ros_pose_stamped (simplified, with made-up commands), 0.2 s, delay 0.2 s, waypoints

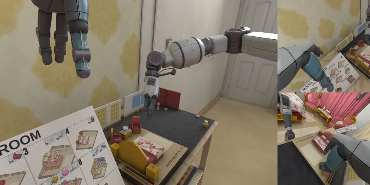R 625 46 933, -3 6 -100, -57 82 6, 21, tips 21 29 153, 23 87 155, 9 54 93. L 464 451 1228, 0 0 -100, -100 0 0, 119, tips 22 14 152, 30 -130 154, 6 -130 154. Base. Camera 130 564 1287, 70 -63 -34, -65 -76 5
right_pose: {position: {x: 0.6255, y: 0.0458, z: 0.9331}, orientation: {x: 0.298, y: -0.954, z: -0.032, w: 0.005}}
right_gripper: {position: 0.0208}
right_thumb: {thumb_x: 0.0213, thumb_y: 0.0292, thumb_z: 0.1533}
right_index: {index_x: 0.0228, index_y: 0.0869, index_z: 0.1548}
right_middle: {middle_x: 0.0087, middle_y: 0.0540, middle_z: 0.0929}
left_pose: {position: {x: 0.4638, y: 0.4515, z: 1.2281}, orientation: {x: 0.707, y: -0.707, z: 0.003, w: 0.001}}
left_gripper: {position: 0.1190}
left_thumb: {thumb_x: 0.0215, thumb_y: 0.0137, thumb_z: 0.1519}
left_index: {index_x: 0.0299, index_y: -0.1297, index_z: 0.1536}
left_middle: {middle_x: 0.0058, middle_y: -0.1302, middle_z: 0.1545}
base: {forward: 0.0000, left: 0.0000, turn_left: 0.000}

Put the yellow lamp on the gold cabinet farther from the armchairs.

right_pose: {position: {x: 0.5864, y: -0.0519, z: 0.9298}, orientation: {x: 0.331, y: -0.943, z: -0.030, w: 0.012}}
right_gripper: {position: 0.0206}
right_thumb: {thumb_x: 0.0214, thumb_y: 0.0295, thumb_z: 0.1533}
right_index: {index_x: 0.0228, index_y: 0.0862, index_z: 0.1547}
right_middle: {middle_x: 0.0088, middle_y: 0.0539, middle_z: 0.0923}
left_pose: {position: {x: 0.4637, y: 0.4518, z: 1.2282}, orientation: {x: 0.707, y: -0.707, z: 0.000, w: 0.000}}
base: {forward: -0.0003, left: -0.0001, turn_left: 0.000}
